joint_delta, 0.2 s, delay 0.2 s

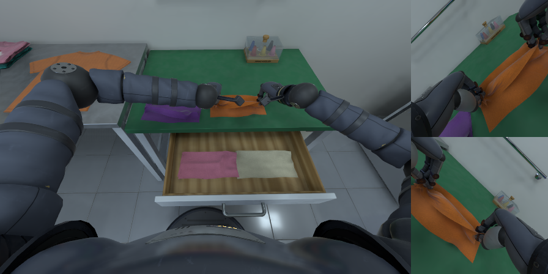R joints 52 57 -62 108 37 -50 44, 601 -236 789, 24 5 -97, 94 22 24, 0, tips 12 44 123, 21 48 125, 6 50 126, -13 47 122, -27 49 109. L joints 86 15 -106 95 31 -64 90, 602 -44 787, 23 -5 -97, -95 20 -24, 0, tips 18 -50 119, 22 -56 127, 5 -38 121, -12 -47 122, -28 -83 110. Torso joints 566. Base. Head 0 57. Camera 120 0 1263, 54 0 -84, 0 -100 0

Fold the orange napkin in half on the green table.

R500505500508509492500526t503480502i500522501m499518500r500523500l499522500 L500501502507507495499526t497527505i500488499m499469505r499478500l500508500 B500500500
